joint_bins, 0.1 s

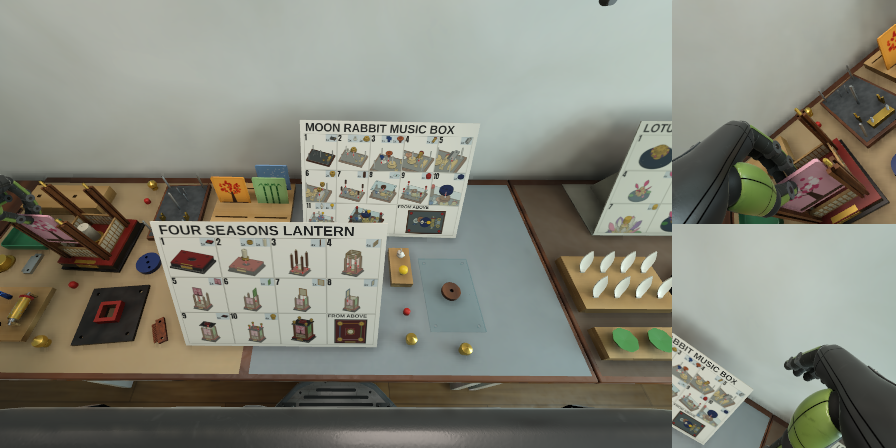R joints 116 48 -74 82 82 -97 32, 530 -288 572, -1 0 -100, 100 0 -1, 96, tips 15 -12 123, 21 106 124, 4 106 125, -13 107 122, -28 104 102. L joints 73 88 -89 69 119 -39 -37, 445 629 206, 6 0 -100, -100 7 -6, 0, tips 15 -40 124, 23 -54 125, 6 -54 125, -10 -42 56, -22 -42 51. Torso joints 475. Base. Head 0 55. Camera 95 2 682, 57 0 -82, 0 -100 0

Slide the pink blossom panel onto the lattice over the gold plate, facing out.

128 128 128 128 128 128 128 255 128 128 128 128 128 128 128 128 128 128 128 128 128 128 128 124 126 127 126 134 132 123 0 128 128 128 128 128 128 128 128 128 128 128 128 128 128 128 128 128 128 128 128 128
